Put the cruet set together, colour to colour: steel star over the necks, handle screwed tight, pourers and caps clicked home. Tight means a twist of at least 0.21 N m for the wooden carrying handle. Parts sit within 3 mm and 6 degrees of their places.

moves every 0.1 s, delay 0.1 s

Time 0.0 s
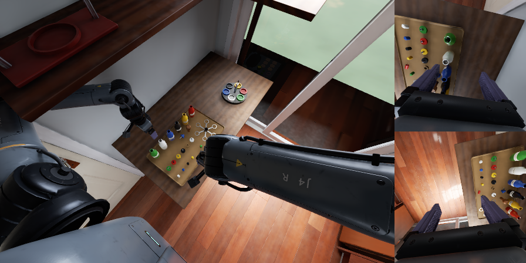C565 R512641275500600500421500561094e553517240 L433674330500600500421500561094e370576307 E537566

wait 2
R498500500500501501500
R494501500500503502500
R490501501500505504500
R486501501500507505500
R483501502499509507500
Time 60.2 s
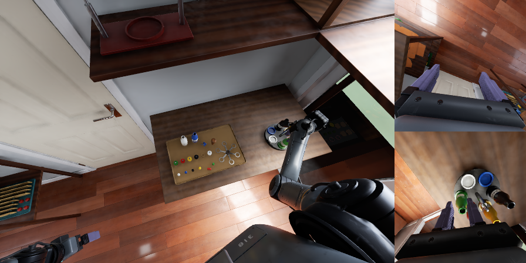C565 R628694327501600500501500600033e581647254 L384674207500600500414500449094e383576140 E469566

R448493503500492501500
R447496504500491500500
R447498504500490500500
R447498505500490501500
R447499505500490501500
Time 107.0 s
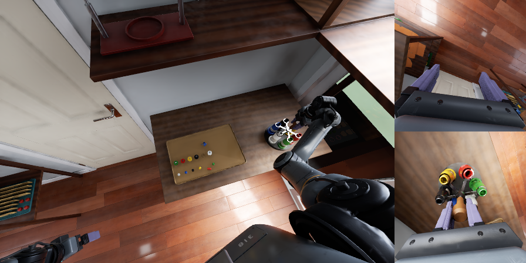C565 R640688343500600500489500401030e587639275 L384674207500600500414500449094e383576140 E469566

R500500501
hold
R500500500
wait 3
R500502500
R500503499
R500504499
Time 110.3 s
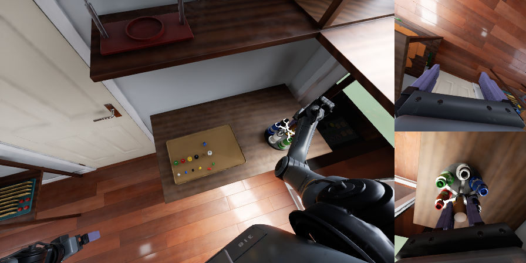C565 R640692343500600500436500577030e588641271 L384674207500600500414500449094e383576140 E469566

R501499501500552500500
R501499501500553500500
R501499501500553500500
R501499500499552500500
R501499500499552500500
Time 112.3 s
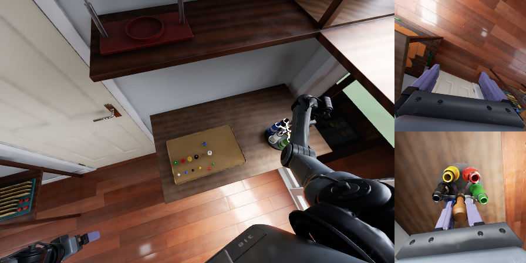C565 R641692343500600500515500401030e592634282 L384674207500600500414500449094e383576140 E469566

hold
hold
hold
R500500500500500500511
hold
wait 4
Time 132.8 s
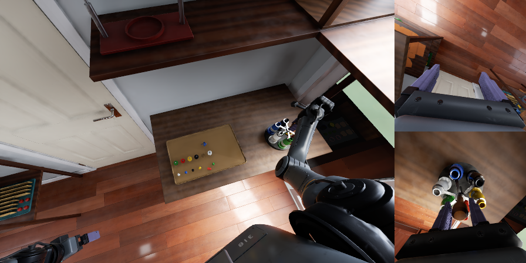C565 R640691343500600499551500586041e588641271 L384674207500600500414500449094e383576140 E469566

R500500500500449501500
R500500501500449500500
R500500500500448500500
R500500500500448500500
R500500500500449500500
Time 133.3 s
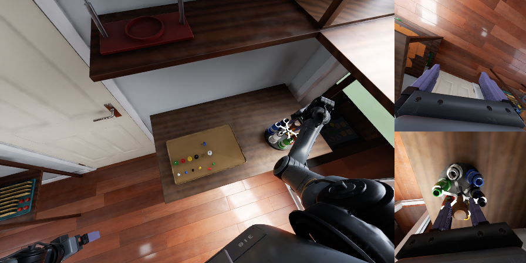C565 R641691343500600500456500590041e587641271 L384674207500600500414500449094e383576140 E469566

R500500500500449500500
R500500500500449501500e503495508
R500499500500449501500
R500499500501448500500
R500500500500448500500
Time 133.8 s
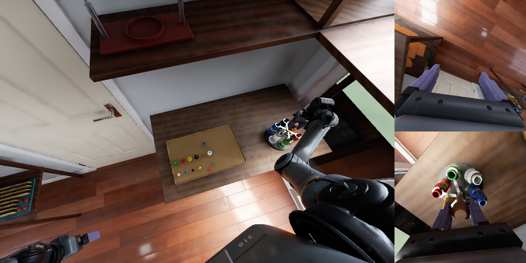C565 R641691343500600500401500513041e588640273 L384674207500600500414500449094e383576140 E469566

R500501500500449500500
R500499501500449500500
R500500500500449500500e511491510
R500500500500448501500
R501499500500448501500e506495505
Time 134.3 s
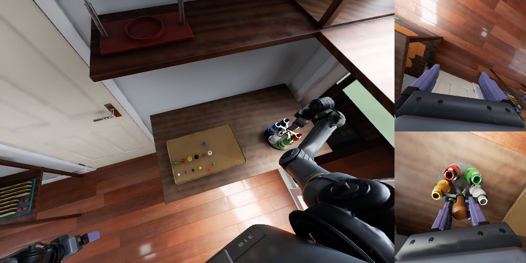C565 R640691343500600500435500424041e592636277 L384674207500600500414500448094e383576140 E469566

R500500500500449500500e500499500
R498501499500449500500e500500499
R500500500500448500500e499500499
R500500500500448500500e500500500
R500501499500457500500e500500500
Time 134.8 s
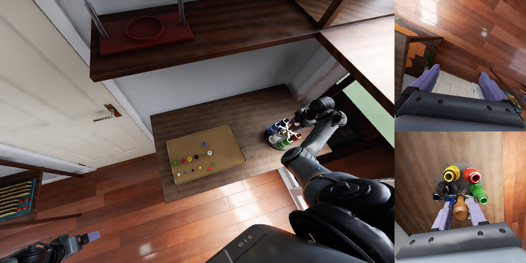C565 R641691343500600500527500404041e594635278 L384674207500600500414500449094e383576140 E469566

R500500500500477500500
hold
hold
hold
R500500500500500500460
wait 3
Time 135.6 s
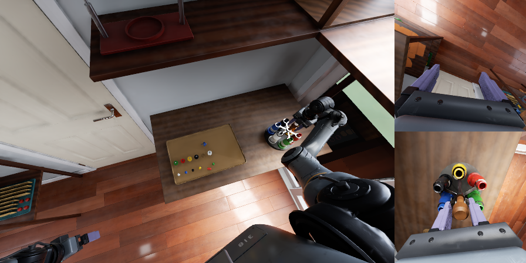C565 R640692343500600499555500416041e594635278 L384674207500600500414500449094e383576140 E469566

hold
hold
hold
hold
R500500500500508500500
R500500500500529500500
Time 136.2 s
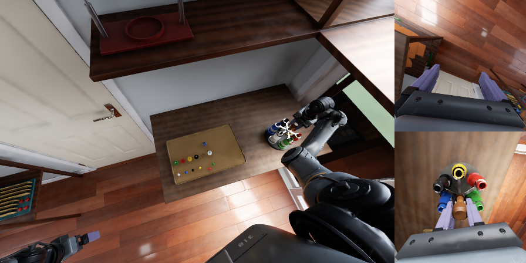C565 R640691343500600499555500416030e594635278 L384674207500600500414500449094e383576140 E469566

R500500500500547500500
R500500500500554500500
R500500500500555500500
R500500500500554500500
R500500501500553500500
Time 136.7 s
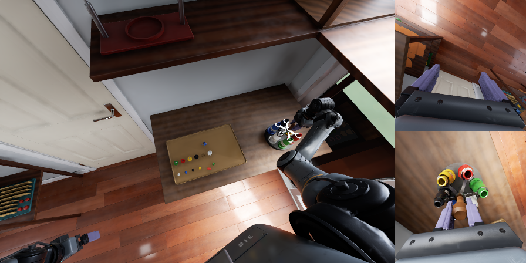C565 R640692343500600500476500403030e590638275 L384674207500600500414500449094e383576140 E469566

R500500501500554500500
R500499501500554500500
R500499500500554500500
R500499501500553500500
R500499501500553500500
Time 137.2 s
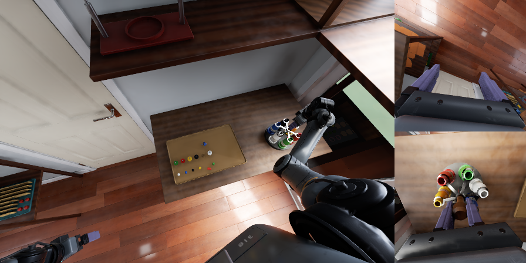C565 R640692343500600500405500470030e587641271 L384674207500600500414500448094e383576140 E469566

R500499501500554500500
R501499501500554500500
R501499501500554500500
R501499501500554500500
R501499501500554500500
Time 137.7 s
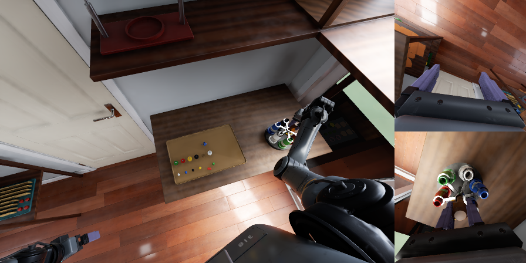C565 R640692343500600500425500566030e587641270 L384674207500600500414500449094e383576140 E469566

R501499501500554500500
R501499500500554500500
R501499500500553500500
R501499500499553500500
R500499500500554500500
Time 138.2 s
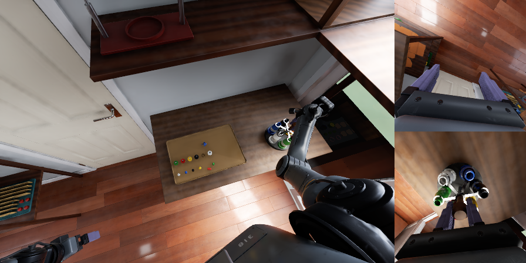C565 R640692343500600500518500598030e589640272 L384674207500600500414500449094e383576140 E469566

R500499500500554500500
R501499500500554500500
R501499500500554500500
R501499500500554500500
R500499500500551500500e503493510
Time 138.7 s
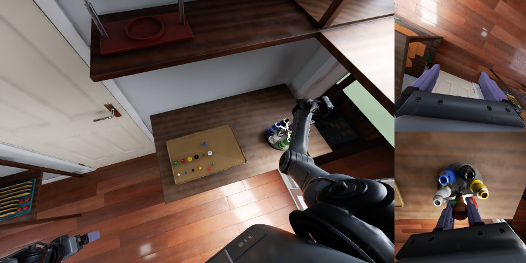C565 R640692343500600500594500535030e591637277 L384674207500600500414500449094e383576140 E469566

R500499500500546500500e502497505
R500499500500539500500e501500500
R500499500500533500500e501500499
R500499500500529500500e501500499
R500499500500524500500
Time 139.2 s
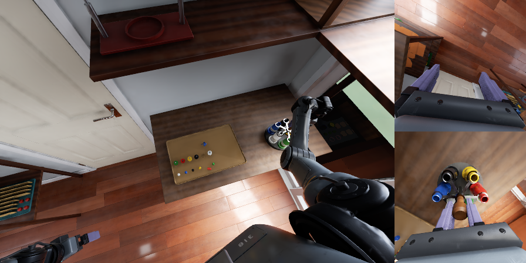C565 R640692343500600500590500456030e592635280 L384674207500600500414500448094e383576140 E469566

R501499500500517500500
R501499501500509500500e500500500
hold
hold
R500499500500501500516
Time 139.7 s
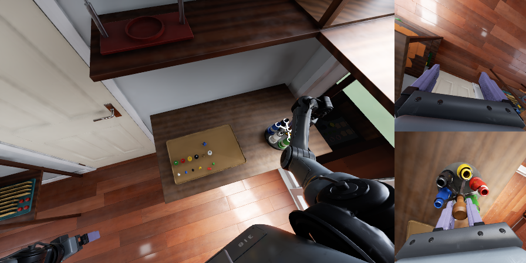C565 R640692343500600500576500435030e592635280 L384674207500600500414500449094e383576140 E469566

hold
hold
hold
R500500500500499500500
R500500500500482500500
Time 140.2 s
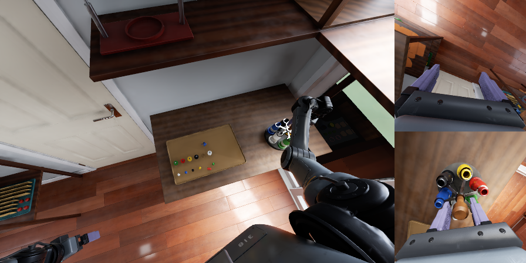C565 R640691343500600500575500434046e592635279 L384674207500600500414500449094e383576140 E469566

R500500500500460500500
R500501499500449500500
R500501499500447500500
R500500500500447500500
R500500500500448501500
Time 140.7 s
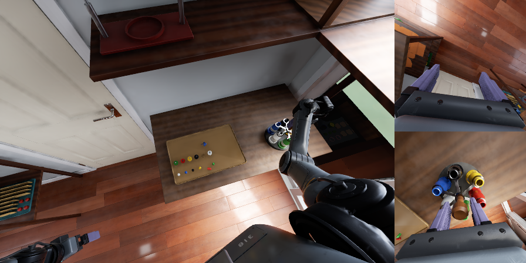C565 R640691343500600500600500498046e591638275 L384674207500600500414500449094e383576140 E469566

R500500500501465501500
R500500500501486500500
hold
hold
R500494500
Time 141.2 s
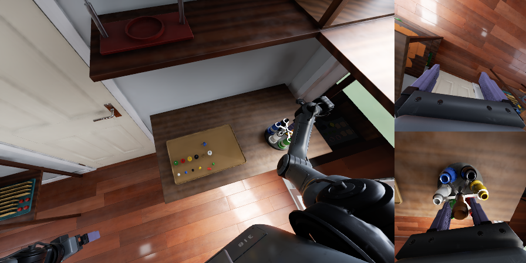C565 R640691343500600500587500549046e590639273 L384674207500600500414500449094e383576140 E469566

R500487500
R499477500500496500500
R495472500500491500500
R483477497500487500500
R469487493500485500500
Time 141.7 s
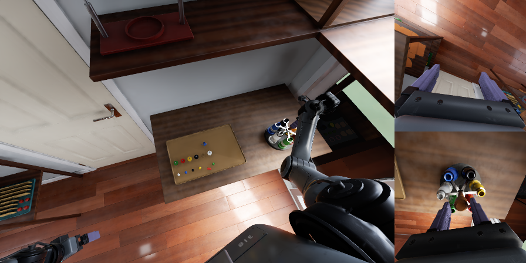C565 R639682343500600500584500555046e593639270 L384674207500600500414500449094e383576140 E469566

R457498490500484500500
R451504489500484500500
R448507487500484501500
R449509487500484501500
R449510487500483500500
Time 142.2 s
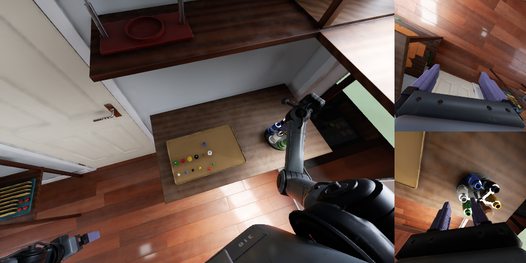C565 R616681338500600501564499577046e587645257 L384674207500600500414500449094e383576140 E469566

R449510487499483500500
R449510487499483500500
R450510487500483501500
R450510486500483501500e484504480
R449510487500483500500
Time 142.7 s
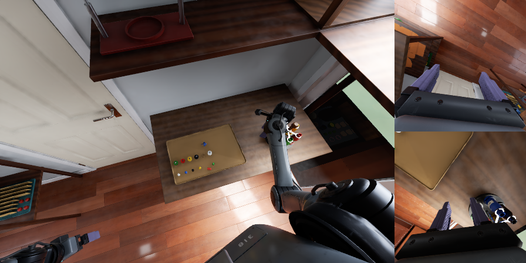C565 R588686331500600500535500594046e580649245 L384674207500600500414500449094e383576140 E469566

R449510487500483500500
R450511487500482501500
R449511487500482501500
R449511488500483500500
R450511487500483500500
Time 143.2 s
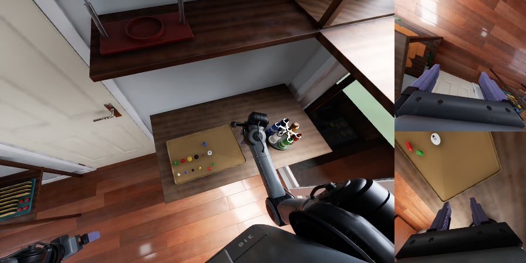C565 R560692324500600500502500600046e575649237 L384674207500600500414500449094e383576140 E469566

R450512487500483501500
R450513487500482501500
R449513487500482501500
R450513487500483500500
R450513488500484500500
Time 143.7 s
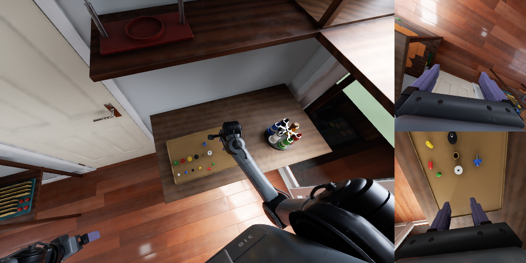C565 R532699317500600500469500595046e573650237 L384674207500600500414500449094e383576140 E469566

R451514487500483501500
R450516487500483501500
R451517487500483500500
R451517488500484500500
R454519488500484501500
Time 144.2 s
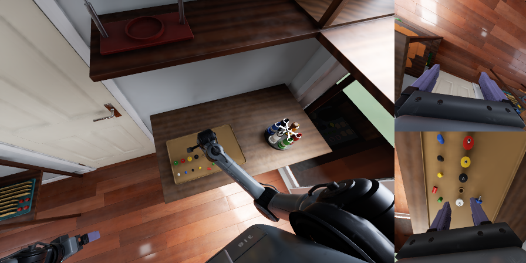C565 R505707310501600500440500580046e565650243 L384674207500600500414500449094e383576140 E469566

R458520488500484501500
R468520491500484500500
R480518495500486500500
R492514498500492501500
R498509499500497501500
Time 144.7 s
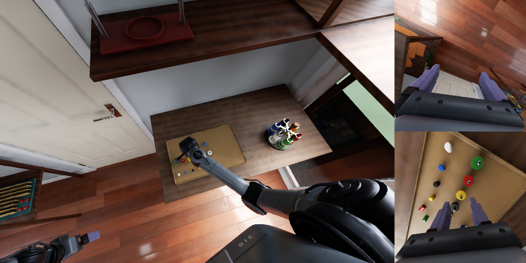C565 R485718305501600500420500559046e553649247 L384674207500600500414500449094e383576140 E469566

R500506500
R500503501
hold
hold
hold
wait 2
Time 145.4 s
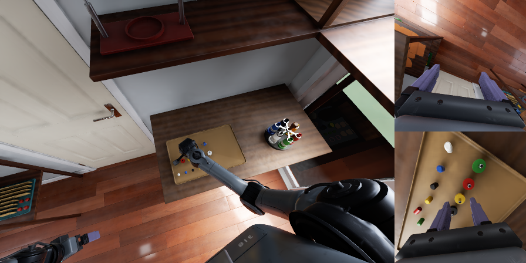C565 R484721305500600500418500557046e552649247 L384674207500600500414500449094e383576140 E469566

R501506499
R501512499
R500519499
R499523500
R499520500
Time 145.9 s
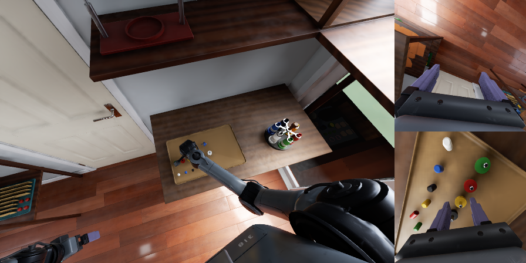C565 R485727304500600500418500557046e551649247 L384674207500600500414500449094e383576140 E469566

R500513500
R500506501
hold
hold
R500500500500500500460
R501500499500500500460
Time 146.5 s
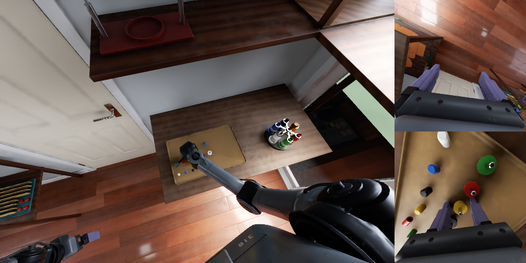C565 R484732304500600500418500557046e549648248 L384674207500600500414500449094e383576140 E469566

R500500500500500500460
R500500500500500500460
R500500500500500500472
hold
hold
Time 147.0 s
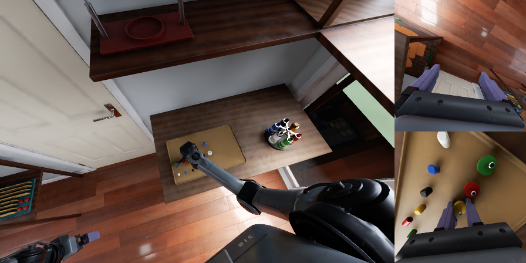C565 R485732304500600500418500557027e549648247 L384674207500600500414500449094e383576140 E469566

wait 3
R500493500
R501486501
R506477502500502500500
R513469505499504500500
R526467509499505500500
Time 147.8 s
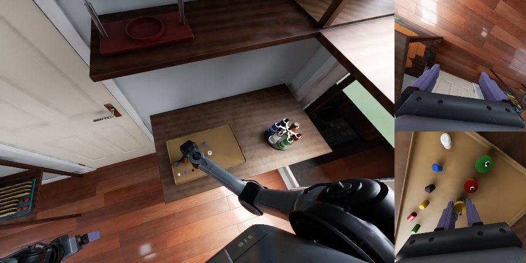C565 R486726305500600501419499558027e551649247 L384674207500600500414500449094e383576140 E469566

R537469515500506500500
R544473518500507499500
R546477519500507499500
R547479520500507500500
R548481520500508500500
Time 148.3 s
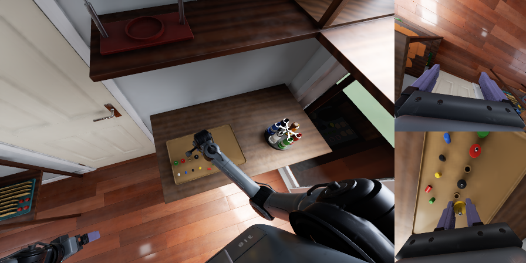C565 R505710313500600500426499567027e562650243 L384674208500600500414500449094e383576140 E469566

R548482521500509499500
R548483521500509499500
R549485520500509499500
R549486519500509500500e501500500
R550486519500510500500e499500502
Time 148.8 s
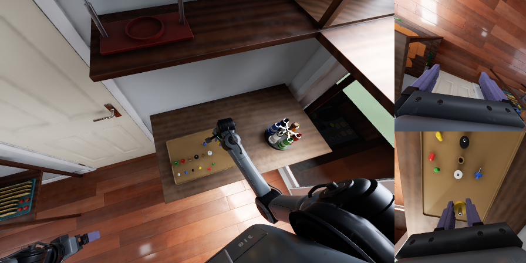C565 R532700324500600500438500579027e567650241 L384674207500600500414500449094e383576140 E469566

R550487519500510499500
R550487519500510499500
R550488519500510500500
R550489519500510500500
R551490519500510499500
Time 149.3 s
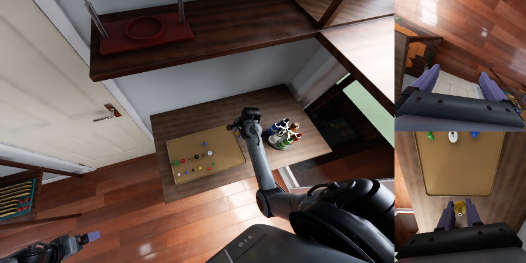C565 R560693334499600500454500589027e567650245 L384674207500600500414500449094e383576140 E469566

R551490519500510499500
R551490518500510499500
R551491518500510500500
R552492518500510500500
R552492518500510499500
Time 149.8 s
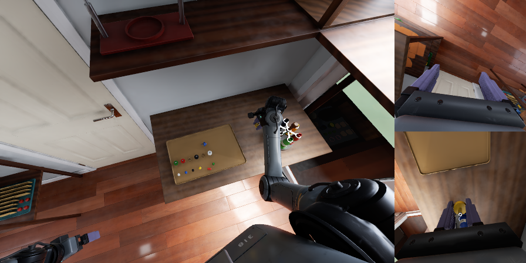C565 R588688344499600500472500596027e572648257 L384674207500600500414500449094e383576140 E469566

R552492517500509499500
R552493516500509500500
R552495516501509500500
R553496514501509499500
R554498512500508499500
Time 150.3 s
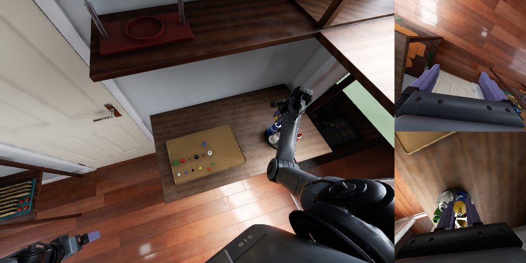C565 R617684353499600500490500599027e581642271 L384674207500600500414500449094e383576140 E469566

R554502508500507499500
R553506503500507500500
R550513495500507500500
R543519489500506499500
R529523487500505499500
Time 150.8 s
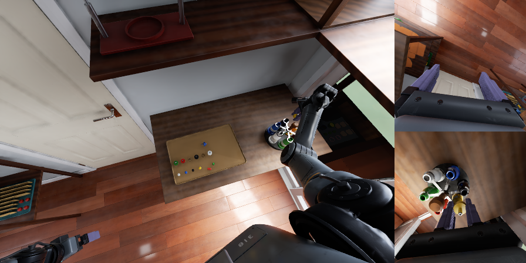C565 R646686356499600500504500600027e594632283 L384674208500600500414500449094e383576140 E469566

R516523489500505499500
R506517495
R502510498
R500505500
R500503500
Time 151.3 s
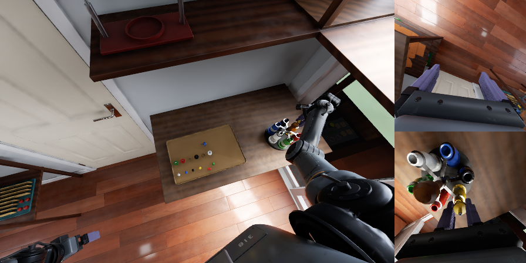C565 R655696351500600500511500599027e597631283 L384674207500600500414500448094e383576140 E469566

hold
hold
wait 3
R500501499
R500503497
R501504496
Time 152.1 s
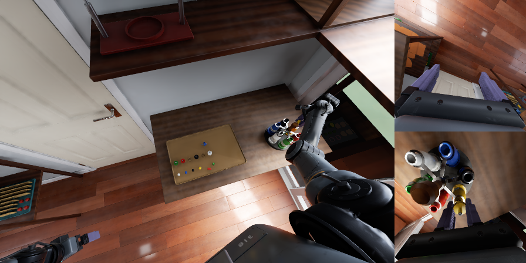C565 R655697351500600500511500599027e597631283 L384674207500600500414500449094e383576140 E469566

R501504497
R500505499
R500506500
R500505501
R500505501
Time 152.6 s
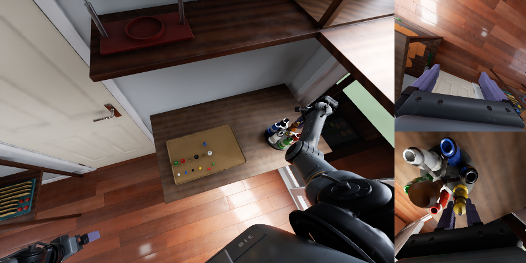C565 R655700350500600500511500599027e597631283 L384674207500600500414500449094e383576140 E469566

R500505500
hold
hold
R498506497
R496510495
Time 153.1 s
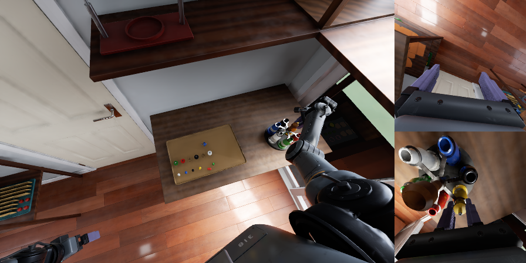C565 R655701350500600500511500599027e597631283 L384674207500600500414500449094e383576140 E469566

R495514493
R494517492
R493519492
R493518492499500501500
R494514494
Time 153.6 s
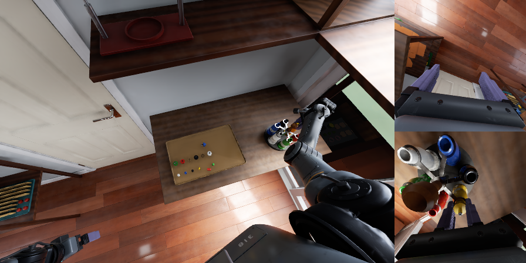C566 R657705349501600501510499600027e599635280 L389678203500600500415500447094e388580135 E469566

R496509496
R498503498
R500498500
R500495501
R500493501
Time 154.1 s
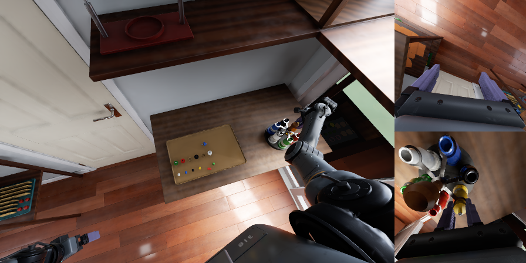C565 R655701350500600500511500599027e596631282 L384674207500600500414500448094e383576140 E469566

R500495500
hold
hold
R500502500
R500504500
R500504500
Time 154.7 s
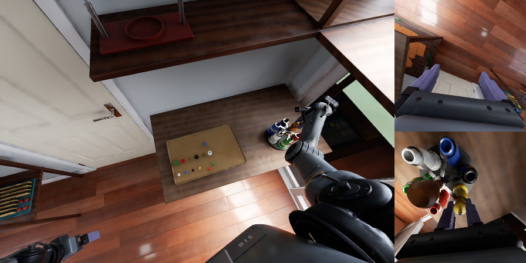C565 R655700350500600500511500599027e597631283 L384674207500600500414500449094e383576140 E469566

R500503500500500500512
hold
hold
hold
hold
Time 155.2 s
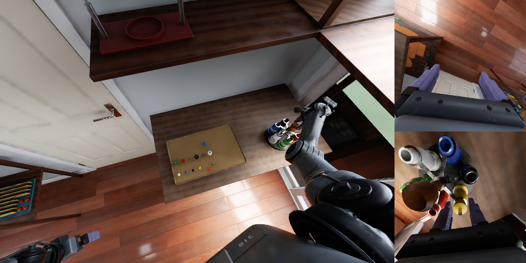C565 R655701350500600500511500599039e597631283 L384674207500600500414500449094e383576140 E469566

hold
R500494500
R499486499500499500507
R498474496500497500500
R495465492500496500500
R486461485500495500500
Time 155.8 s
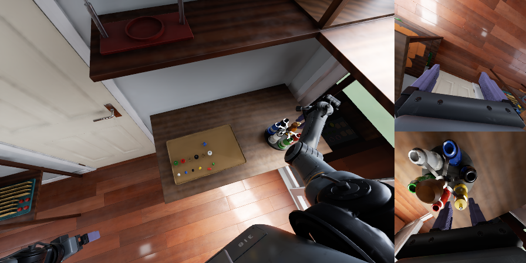C565 R655695349500600500509500600039e596632281 L384674207500600500414500449094e383576140 E469566

R475464478499494500500
R462476475499494501500
R454488477500494501500e475521469
R449498480499493501500e472519470
R447503482499492500500
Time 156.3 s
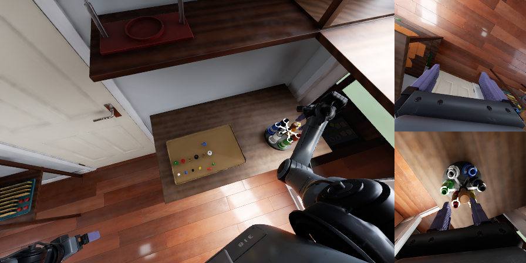C565 R639679339500600501498499600046e588642266 L384674207500600500414500448094e383576140 E469566

R447506484500492500500
R447509485500492501500
R447509487499492501500
R447509487499492501500
R447510487500491501500
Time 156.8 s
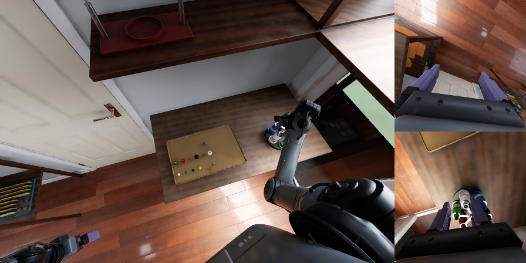C565 R610682330501600500483500599046e575649250 L384674207500600500414500448094e383576140 E469566

R447510487500491500500
R448509488500491500500
R448509488500491501500
R448510488500491501500
R448510488500491500500
